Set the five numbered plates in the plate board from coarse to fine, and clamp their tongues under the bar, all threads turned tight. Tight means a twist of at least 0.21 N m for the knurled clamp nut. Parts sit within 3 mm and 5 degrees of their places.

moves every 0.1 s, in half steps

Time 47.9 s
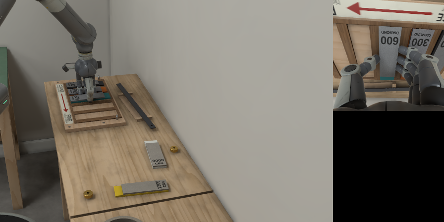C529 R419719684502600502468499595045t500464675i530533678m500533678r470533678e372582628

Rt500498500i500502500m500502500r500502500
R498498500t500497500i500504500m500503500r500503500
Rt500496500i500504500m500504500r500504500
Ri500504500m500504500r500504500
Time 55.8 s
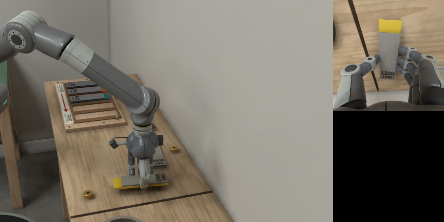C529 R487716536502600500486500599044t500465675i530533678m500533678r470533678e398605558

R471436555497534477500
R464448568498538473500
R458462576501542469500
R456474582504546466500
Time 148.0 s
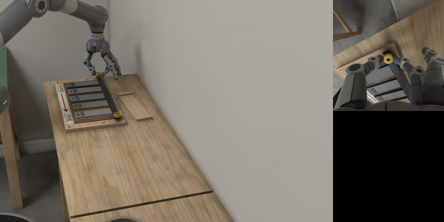C529 R423716739500600500599500483023t500475675i530595676m500522678r470595676e374612661

R500498500500602498500
R500498500500602500500
R500500500500604500500
R500500500500604500500
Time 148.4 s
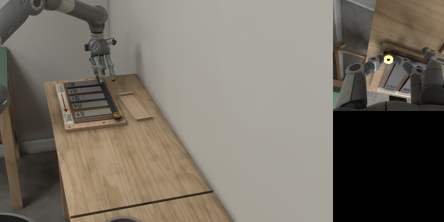C529 R423716739500600500547500412023t500475675i530595676m500522678r470595676e369612664

R500498498500602500500
R500498500500596500500
R500498500500578498500
R500498498500554498500
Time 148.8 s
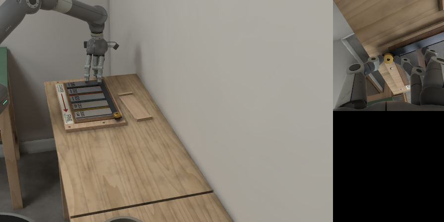C529 R423716739500600500488500401023t500475675i530595676m500522678r470595676e365612667

R500498498500526500500
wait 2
Rt500507498m500488496
Rt500502499m500497499
Rt500499500m500501500
R500500500t500498500m500502500
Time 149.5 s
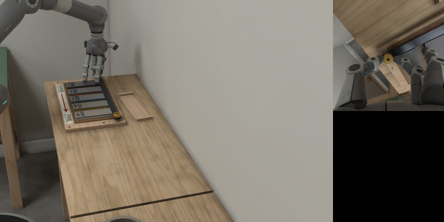C529 R423716739500600500477500403026t500474676i530595676m500524678r470595676e364613667

Rt500497500m500503500
hold
Ri500502499m500503500r500502499
Ri500513493m500502500r500513494
R500500498500494500500i500520489r500517491
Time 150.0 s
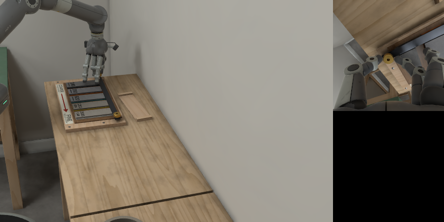C529 R423716739500600500477500403033t500471676i530602672m500527678r470602673e364613667

R500498498500472500500t500499500i500518490r500520488
R500498500500446500500i500514491r500516489
R500500500500422500500i500511491r500512490
R500500500500404500500i500508493r500507494
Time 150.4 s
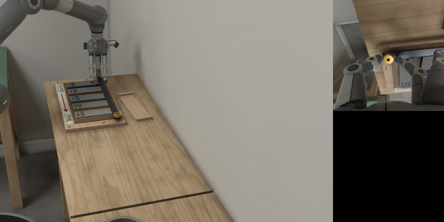C529 R423716739500600500525500403033t500470676i530620661m500527678r470621660e367612666

R500498498500398500500r500504496
R500498500500398500500i500503498r500503498
R500500500500398500500
R500502500500398502500
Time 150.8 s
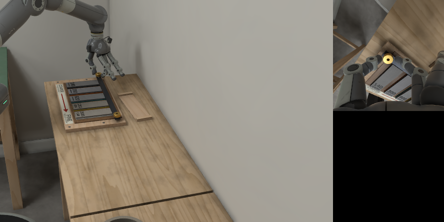C529 R423716740501600500587499451034t500470676i530625657m500527678r470625657e371611663

R500500500500398502500
R500500500500398500500
R498498500500398500500
R498498500500398500500
